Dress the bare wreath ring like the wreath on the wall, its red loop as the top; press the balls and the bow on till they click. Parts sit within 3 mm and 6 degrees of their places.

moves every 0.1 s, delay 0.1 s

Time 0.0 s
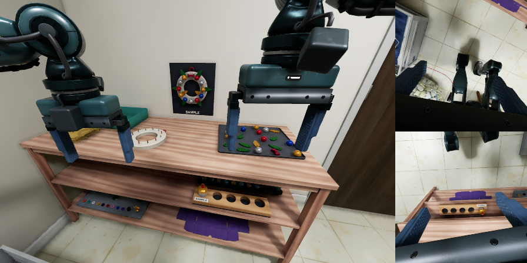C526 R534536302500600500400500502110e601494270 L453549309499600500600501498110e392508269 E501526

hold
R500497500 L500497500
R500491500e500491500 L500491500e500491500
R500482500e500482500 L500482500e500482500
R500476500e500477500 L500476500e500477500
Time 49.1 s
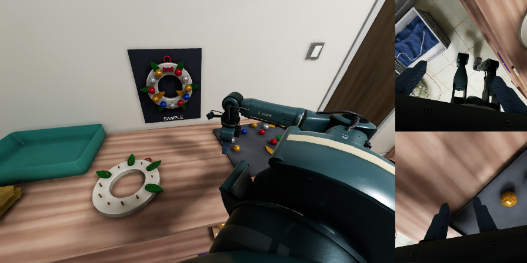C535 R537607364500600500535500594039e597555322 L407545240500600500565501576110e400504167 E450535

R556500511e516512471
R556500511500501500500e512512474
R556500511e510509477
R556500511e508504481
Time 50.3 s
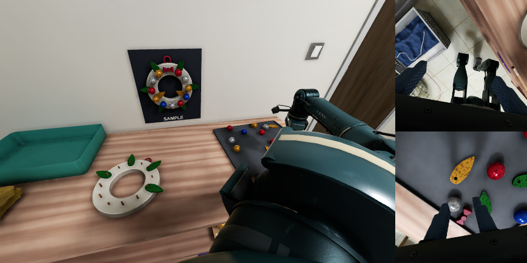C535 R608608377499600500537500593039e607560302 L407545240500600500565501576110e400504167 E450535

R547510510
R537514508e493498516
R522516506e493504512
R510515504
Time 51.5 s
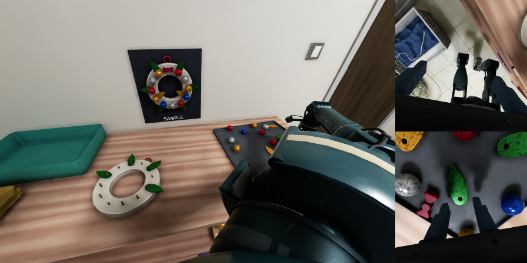C535 R628622381500600500537500593039e603560311 L407545240500600499565501576110e400504167 E450535

R500509500
R500505500
hold
hold
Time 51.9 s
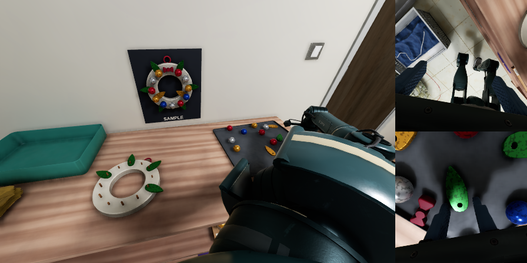C535 R628628381500600500536500593039e602562312 L407545240500600499565501576110e400504167 E450535

R500500500500500500487
hold
hold
hold
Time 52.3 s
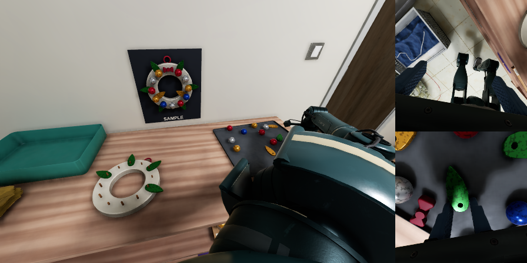C535 R628628381500600500536500593029e602562312 L407545240500600499565501576110e400504167 E450535

hold
hold
R500490500
R499479500500499500500e503496495
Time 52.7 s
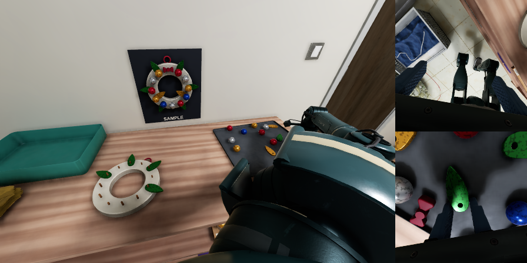C535 R628628381500600500536500593029e602562312 L407545240500600499565501576110e400504167 E450535

R498469499500496500500
R494466498500492500500
R481467497500488500500
R465472495500485500500
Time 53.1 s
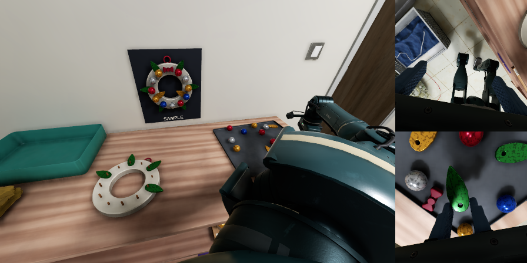C535 R626614381500600500529500596029e604559309 L407545240500600499565501576110e400504167 E450535

R453481493500483500500e507501485
R448491491499483501500e504506488
R445497490499483501500e502507492
R444500490499483501500e501503495
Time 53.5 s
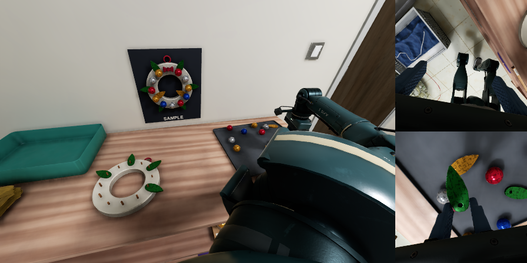C535 R607607378501600500505500600029e607558303 L407545240500600499565501576110e400504167 E450535

R444501490500483501500e500502499
R444501490500484501500e498502504
R443501489500484501500e497501507
R444500488500483500500e496499510
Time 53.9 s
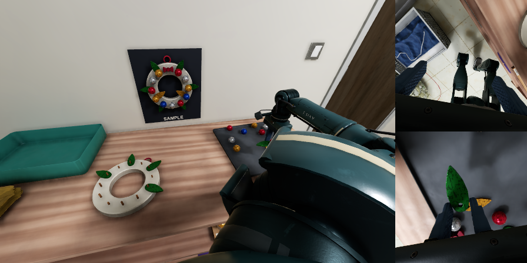C535 R583607373500600501481500598029e607559302 L407545240500600499565501576110e400504167 E450535

R445501487499483500500e495497513
R445500487499484501500e494496515
R445500486500484501500e491495519
R445500485500483500500e489494522
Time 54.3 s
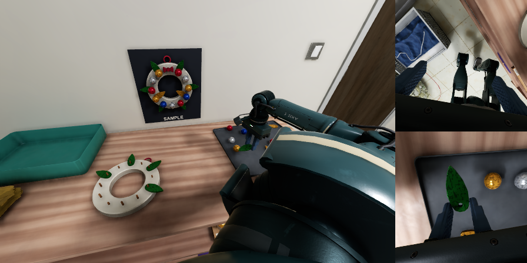C535 R560607368500600500458500591029e605558308 L407545240500600499565501576110e400504167 E450535

R446500484500483500500e487491525
R446500483500484501500e484490527
R447500482500484501500e482489528
R447500482500483501500e477486531
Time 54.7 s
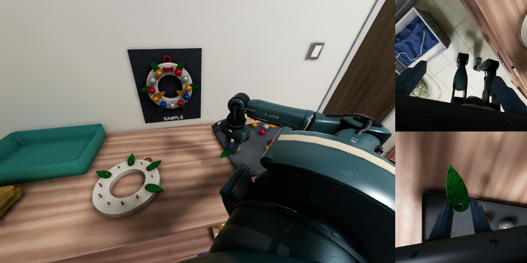C535 R537607361500600501437500578029e600555318 L407545240500600499565501576110e400504167 E450535

R447500480499483500500e473484533
R447500479500483500500
R448500478500484500500
R449500477500484500500
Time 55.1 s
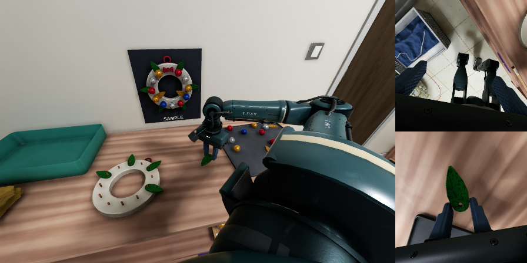C535 R517608353500600501421500562029e588548332 L407545240500600499565501576110e400504167 E450535

R449500477500484501500
R449500476499483501500
R449499475499483501500
R450499474500483500500
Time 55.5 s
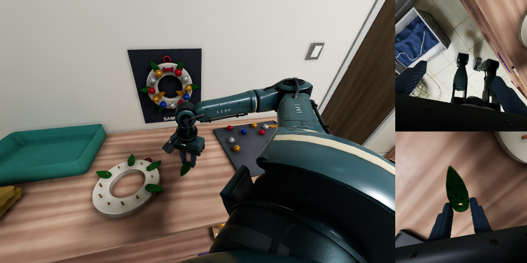C535 R493608342501600500408501538029e569540344 L407545240500600499565501576110e400504167 E450535

R450500474500484500500e443485514
R450500473500484501500e440485508
R451500472500483501500
R451500471500483501500
